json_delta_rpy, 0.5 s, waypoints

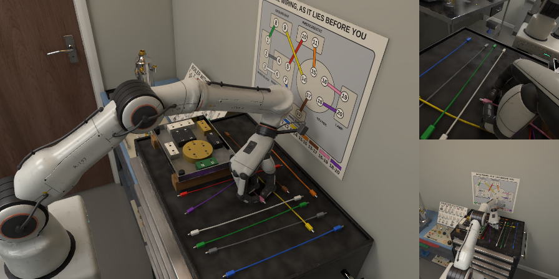R 662 -91 -4, 11 -33 -94, -99 -11 -7, 0, tips 25 52 153, 26 80 154, 9 62 96, -14 58 85, -30 58 77. Base. Camera 238 -651 740, 34 72 -60, 91 -42 0

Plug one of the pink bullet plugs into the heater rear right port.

{"arm": {"position": {"x": 1.3, "y": 0.2, "z": 22.8}, "rotation": {"roll": 0.0, "pitch": -0.1, "yaw": 0.1}, "thumb": {"thumb_x": 0.1, "thumb_y": 1.6, "thumb_z": -0.7}, "index": {"index_x": -0.1, "index_y": -1.3, "index_z": 1.8}, "middle": {"middle_x": 0.1, "middle_y": 1.1, "middle_z": -3.9}, "ring": {"ring_x": -1.1, "ring_y": 2.5, "ring_z": -4.5}, "little": {"little_x": 0.3, "little_y": 1.1, "little_z": -2.9}}, "base": {"forward": 0.2, "left": -0.3, "turn_left": 0.0}}
